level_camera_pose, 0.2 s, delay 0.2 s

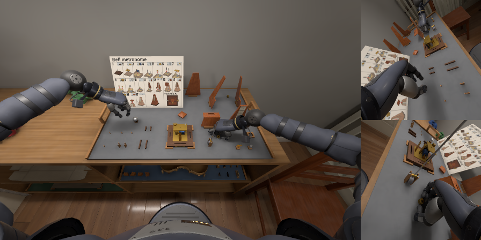R 204 582 364, 0 100 0, -92 0 40, 14, tips 17 27 106, 18 68 107, 6 44 74, -10 40 66, -21 39 60. L -272 445 406, 0 100 0, -96 0 -26, 7, tips 15 -31 124, 15 -63 125, 6 -44 74, -10 -40 66, -21 -39 60. Base. Head 0 50. Camera 1411, 0 77 64, 100 0 0
R551645341500600500408500540014t500500500i500500500m500500500r500500500l500500500 L432611351500600500404500474007t500500500i500500500m500500500r500500500l500500500 B500500500 E500500

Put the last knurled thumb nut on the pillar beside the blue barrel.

R551645341500600500408500540007t500504500i500494501 Li500499500l500499499 E501500
